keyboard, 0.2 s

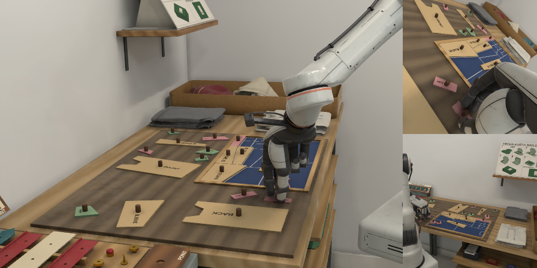R 162 467 1153, 0 100 0, -11 0 99, 20, tips 21 46 177, 34 87 178, 9 87 178, -14 57 94, -30 56 84. Base. Camera 503, -1 27 96, 100 3 0

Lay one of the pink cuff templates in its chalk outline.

> x10 thumb 0 4 0 index 0 -4 0 middle 0 -3 0
